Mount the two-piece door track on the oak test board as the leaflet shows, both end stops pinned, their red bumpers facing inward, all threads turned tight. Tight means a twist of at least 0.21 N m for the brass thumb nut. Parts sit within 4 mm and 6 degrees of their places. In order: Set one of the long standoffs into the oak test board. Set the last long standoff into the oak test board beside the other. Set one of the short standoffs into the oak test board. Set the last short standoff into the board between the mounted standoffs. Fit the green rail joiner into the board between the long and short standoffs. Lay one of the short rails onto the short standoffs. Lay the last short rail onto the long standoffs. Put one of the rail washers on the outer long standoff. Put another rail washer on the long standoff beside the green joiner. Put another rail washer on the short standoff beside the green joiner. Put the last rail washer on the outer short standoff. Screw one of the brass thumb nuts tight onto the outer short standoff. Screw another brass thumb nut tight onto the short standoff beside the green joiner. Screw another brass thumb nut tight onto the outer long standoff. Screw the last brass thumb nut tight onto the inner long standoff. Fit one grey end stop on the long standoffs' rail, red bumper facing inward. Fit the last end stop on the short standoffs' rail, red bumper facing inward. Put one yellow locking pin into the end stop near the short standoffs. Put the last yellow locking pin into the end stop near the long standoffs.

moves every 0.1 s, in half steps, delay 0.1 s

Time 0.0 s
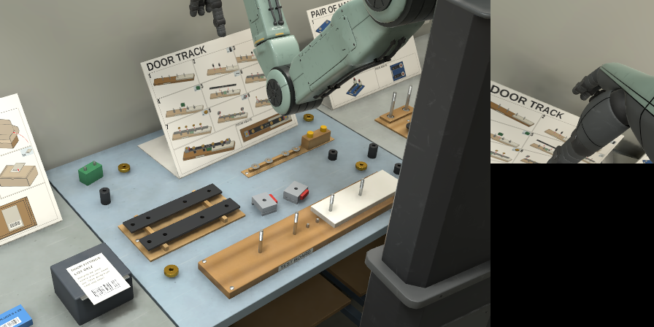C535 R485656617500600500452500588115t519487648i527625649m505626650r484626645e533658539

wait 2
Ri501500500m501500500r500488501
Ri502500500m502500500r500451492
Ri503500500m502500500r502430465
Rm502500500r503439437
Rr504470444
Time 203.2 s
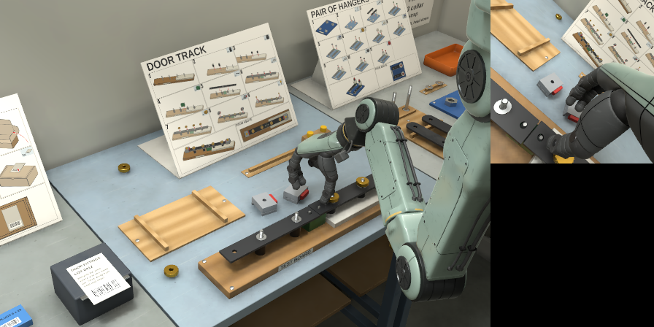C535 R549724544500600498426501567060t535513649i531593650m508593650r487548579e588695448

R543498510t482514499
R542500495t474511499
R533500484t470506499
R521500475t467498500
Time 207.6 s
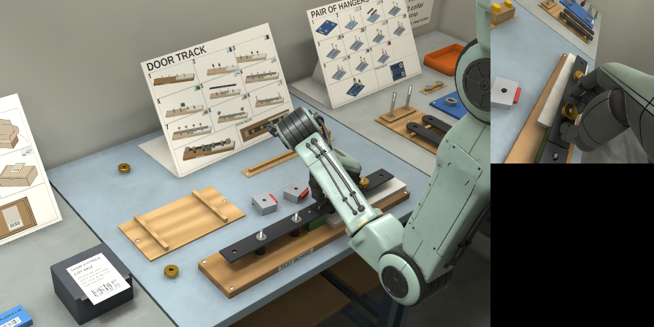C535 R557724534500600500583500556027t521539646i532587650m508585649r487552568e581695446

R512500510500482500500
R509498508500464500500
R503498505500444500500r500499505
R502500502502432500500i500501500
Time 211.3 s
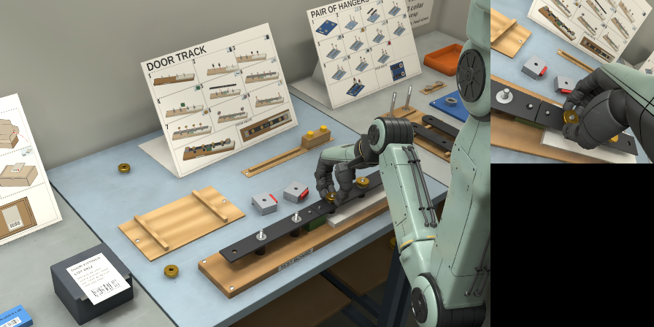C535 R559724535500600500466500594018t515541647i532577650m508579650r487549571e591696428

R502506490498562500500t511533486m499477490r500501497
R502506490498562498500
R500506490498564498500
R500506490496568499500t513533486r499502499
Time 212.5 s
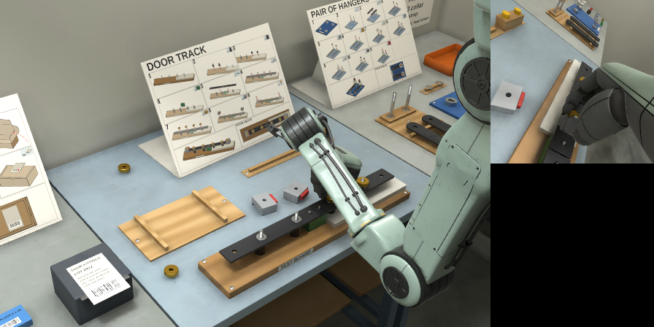C535 R557724537500600501581499559000t533558642i530571648m507581650r486552567e581695447

Ri498487495
Rt495514493i498487495m499478492
Rt493503499i499494498m499484494r501498503
Rt489481505i500507500m500497497r501499506
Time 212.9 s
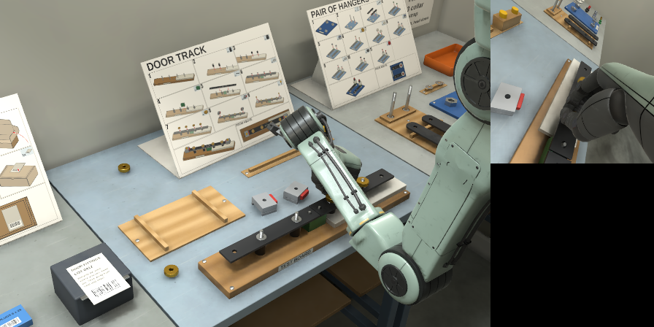C535 R557724537500600501581499559000t533559642i531572648m508582651r486552567e581695447

Rt487466507i501516501m500506499r501496509
Rt486463507i501517501m500507499r500499507
Rt485466504i499514501m500505500r500499506
Rt494485501i498508501r500500504
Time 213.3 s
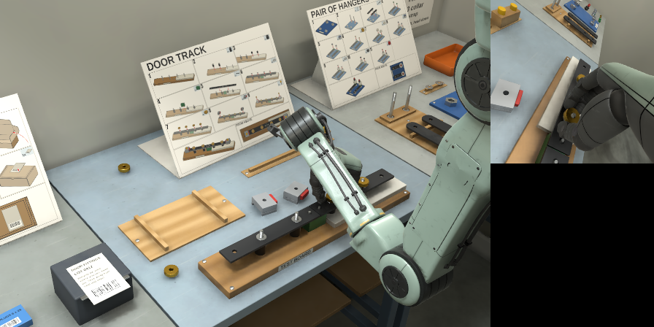C535 R557724534500600501581500558036t522533648i532588650m508588649r487549576e581695446

Rt494484501i499501500
Rt495484501i500497500m500499500
Rt495484501
Rt495483501
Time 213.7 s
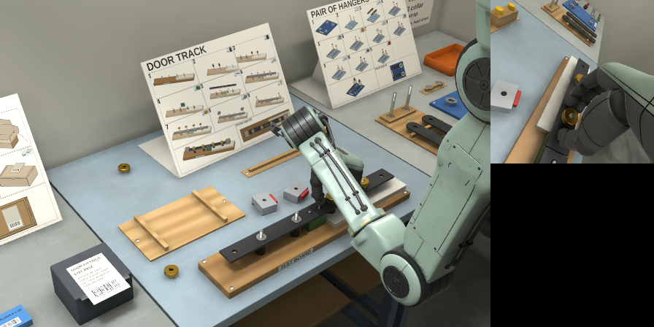C535 R558724535500600500582500557041t520529647i531590650m508589650r487549579e581695446

Rt495481501
Rt495480501
R497506495498498500500t495480502
R502502498498482500500t495479502
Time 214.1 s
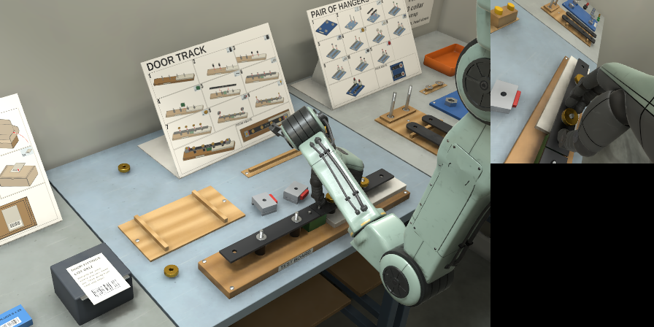C535 R558724535500600500582500557042t520528647i531589650m508589650r487549579e581695446

R508500503498462500500t495479502
R506502499498440500500t494480501
R503504494500424500500
R501502496502422500500t500501499
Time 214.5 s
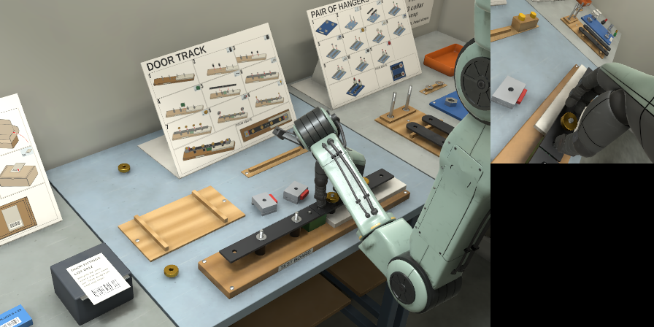C535 R559724536500600499558501581060t516509650i531589650m508589650r487549579e587696438

R500498500502428500500t504513499
R502500502502432500500t504515499
R502500502502434500500
R500500500502436502500t501505500
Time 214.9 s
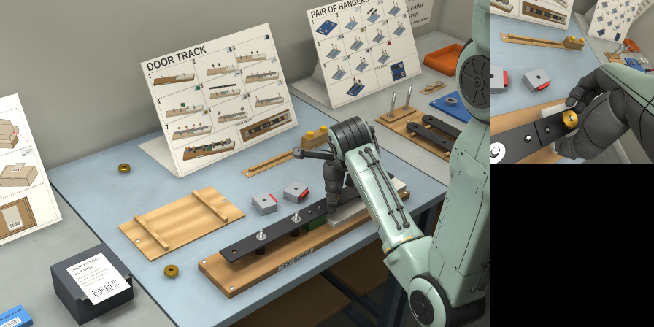C535 R559724536501600499508501600049t519520649i531589650m508589650r487549579e591696430

R500498500502438502500
R502498500500438502500
R502500500500438500500
R502502502500438500500
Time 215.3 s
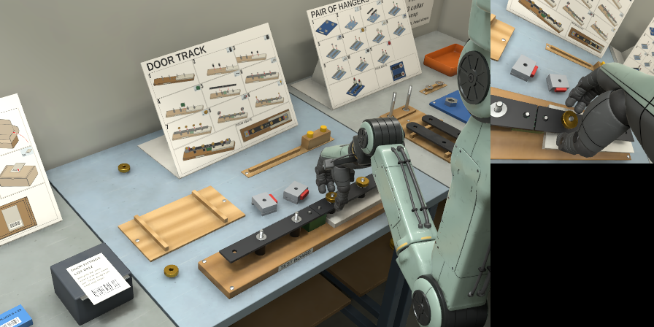C535 R559724536500600499461501592046t519523649i531589650m508589650r487549579e590696431

R502500502500438502500
R500500500500446502500
R500498500500470500500
hold
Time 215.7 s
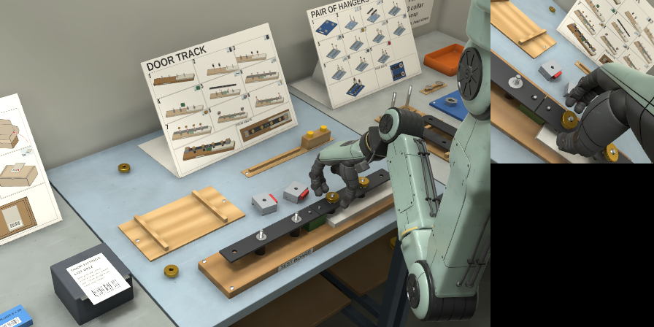C535 R559724536500600500426500568046t519523649i531589650m508589650r487549579e590696439

R500500500
R500500500500500500500
hold
hold
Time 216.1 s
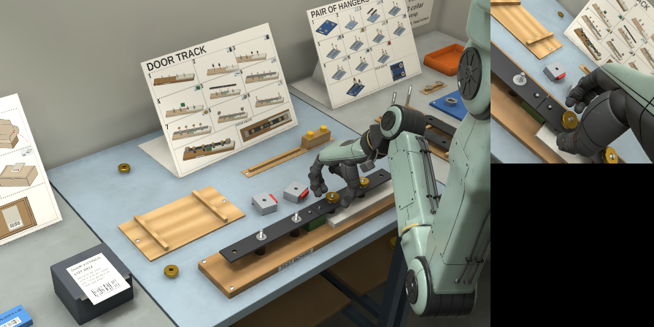C535 R559724536500600500426500567046t519523649i531589650m508589650r487549579e590696439

hold
hold
Rt500504500i500496500m500496500
Ri500495500m500495500
Rt500504500
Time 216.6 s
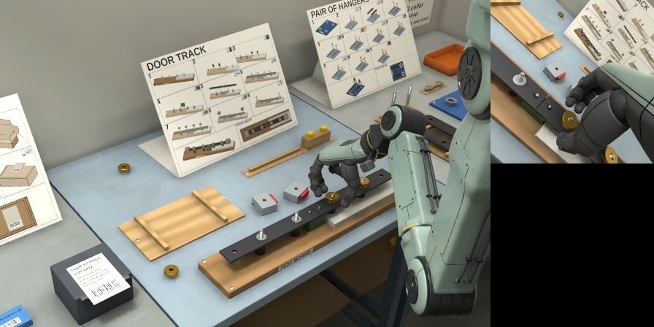C535 R559724536500600500426500567043t519525649i531587650m508587650r487549579e590696439

Rt500504500i500495500m500495500
Rt500504500i500495500m500495500
Rt500504500i500495500m500495500
Rt500504500i500495500m500495500
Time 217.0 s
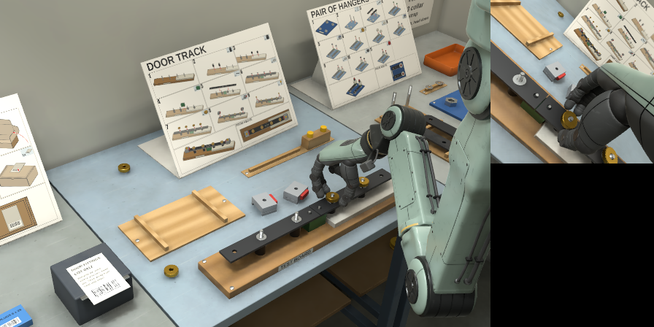C535 R559724536500600500426500567032t519530649i531581650m508580650r487549579e590696439

Rt500504500i500495500m500495500
Rt500505500i500495500m500495500
Rt500505500i500499500m500501500
Rt500502500i500501500m500501500
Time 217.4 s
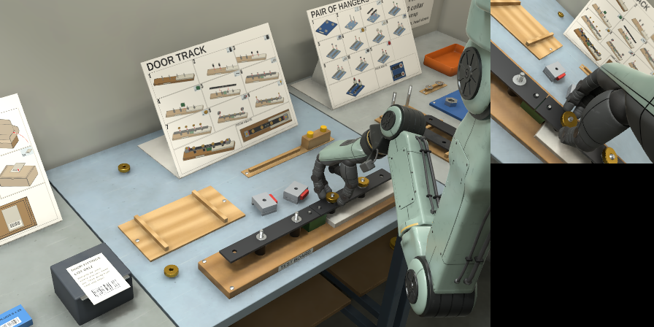C535 R559724536500600500426500567023t519534649i531576650m508576650r487549579e590696439

Rt501510497i499494498m500494497r500500499
Rt502524492i498486496m499486495r500500497
Rt504536485i497479493m499480491r500500496
R502502498500510500500t504536485
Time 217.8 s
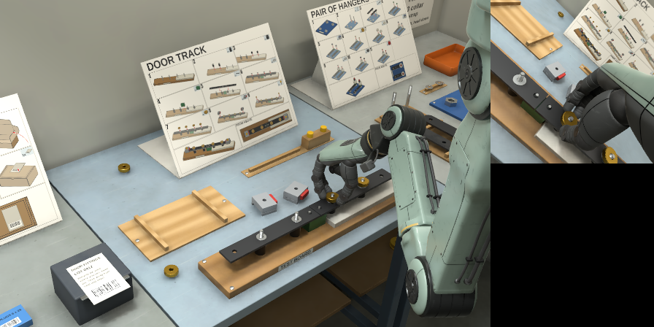C535 R559724536500600500426500567020t519536648i531575650m508575649r487549578e590696439

R505502495500526500500t505536485i497481493m499481492r500500497
R505504493500542500500r500500497
R506506491498556500500m498479491r500500497
R506506489498562500500t509534486r500500497
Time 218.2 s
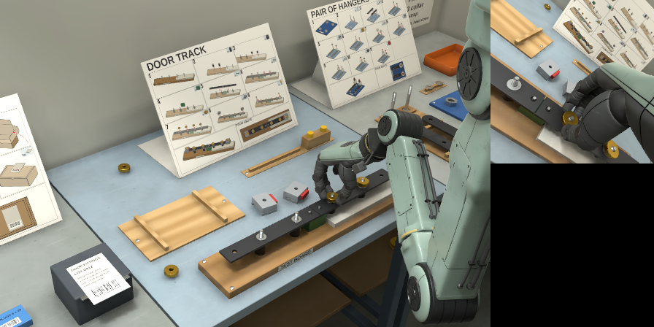C535 R559724535499600500443500582018t515539647i532575650m508577650r487549574e590696432

R504506489500564498500i495480493m499478490r500501497
R504506489498562498500
R504506491498562498500t513531487m501475488r500501497
R506506491498562498500t513530488m501472488
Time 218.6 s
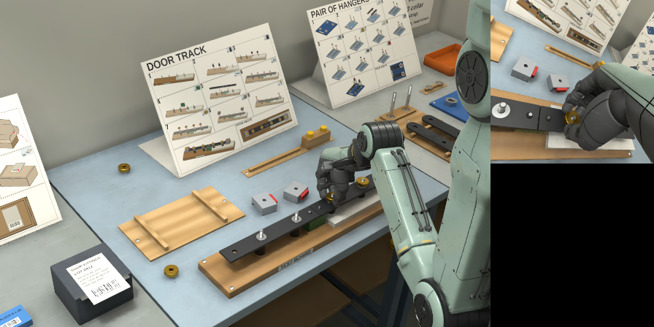C535 R558724535499600501484499599017t513541646i532573650m506581651r487550570e592696427

R506506491496564499500
R504506491496568499500t517530488m497472488r499502499
R506508489496572497500t508532486i497484493m497474489
R508508487494574497500
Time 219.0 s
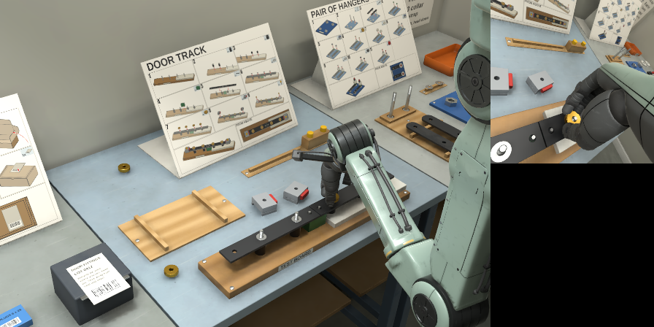C535 R557724535499600502531498595010t525546646i530568649m509582652r486551568e590696433

R511508486494570499500t496520490
R509508483494562499500t495513494i498489496m499472489
R509508483494546499500i498490496
R511508482494524499500
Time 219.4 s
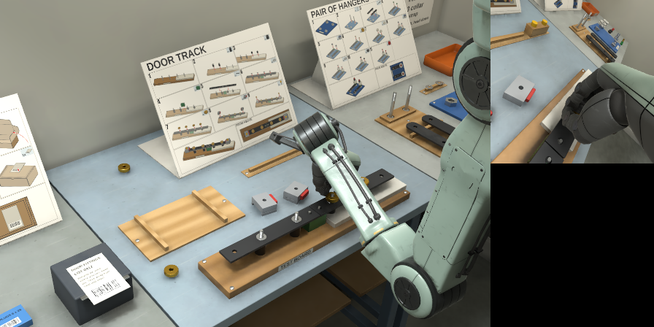C535 R556724537499600502570499572000t529558641i530566648m510584652r486552568e583695443

hold
Rt495515493i497486494m496470488
Ri497485494
Rt495511496i497487495m496476491r500499500
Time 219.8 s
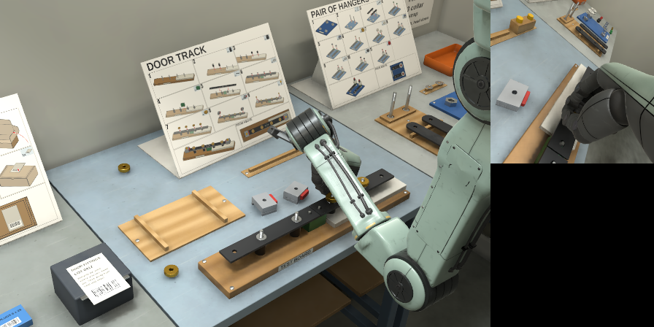C535 R556724537499600502573499568000t529558641i530569649m512583653r486552568e583695444

Rt492495502i499499498m496484493r501498505
Rt490475506i500512500m497497496r501497509
Rt490468507i501515500m497502497r500500508
Rt487463507i501514501r500499507
Rt487468504i500509501m498501498r500499504
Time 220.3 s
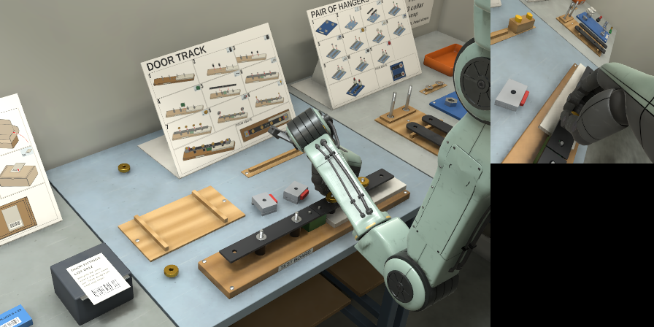C535 R557724535500600500574500568027t524538647i531582649m509585650r486550576e583696443

Rt496489501i499505500
Rt496489502i499502500m500501500
R497506495t496489502i500499500m500500501
Rt496489502i500497500
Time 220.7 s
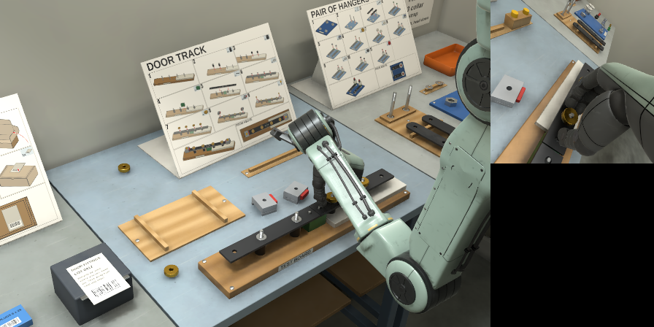C535 R558724535500600500574500567038t520530648i530588650m508586649r487548579e583695443

Rt497488501
Rt496486502
hold
R497498495t496484502i500501500m500501500
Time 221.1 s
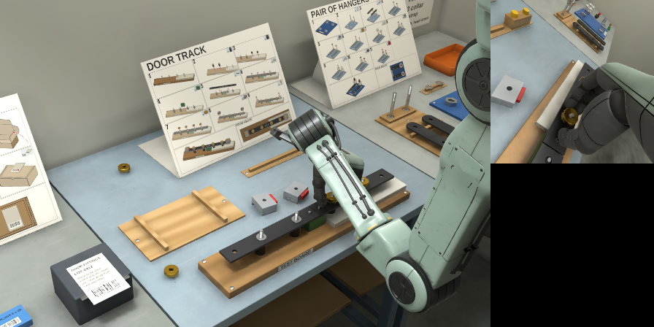C535 R558724535499600500574500567036t520530648i530586650m508586650r487548579e583695443

R497482493t496483501
R478468498498492498500t497485501
R448464509500480500500t502504499
R419474518500468500500t503509499
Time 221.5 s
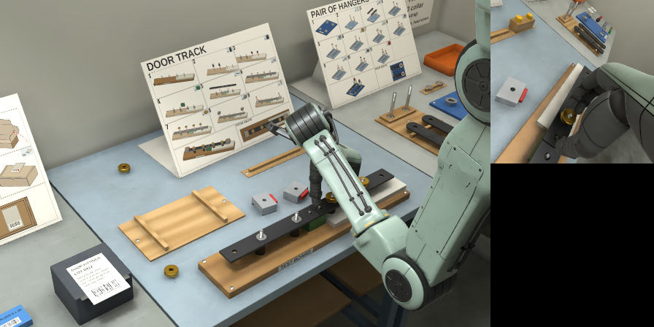C535 R552718535500600500569500572052t517516649i530587650m508587650r487548579e580695446

R397492520500460500500t503510499
R384502521500454500500
R380508523500452502500
R380510521500452502500
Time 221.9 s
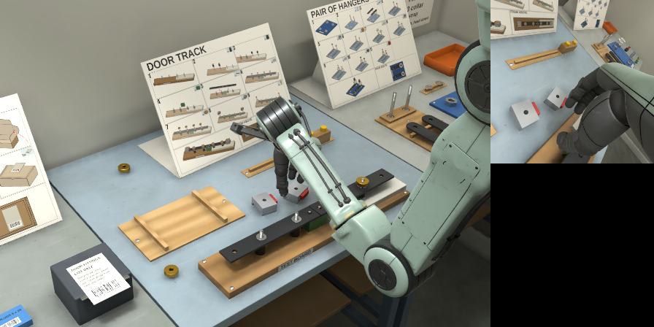C535 R528718539501600499542500591043t519525649i530587650m508587650r487548579e573693452

R382512521500454502500
R382512523500454502500
R382510523499452504500
R382510523501452504500
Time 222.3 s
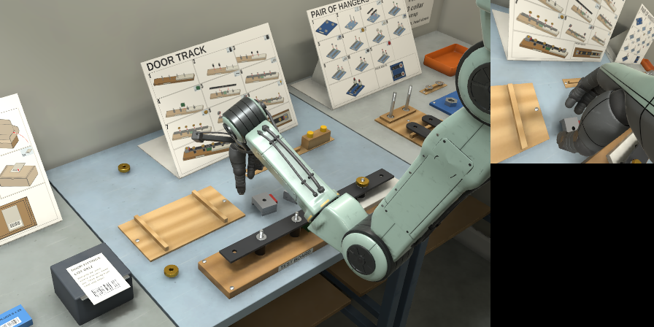C535 R502720544502600499508501600042t519525649i530587650m508587650r487548579e563689458

R382510523502454502500
R380512523500454502500
R380512523499454504500
R384512521501454504500
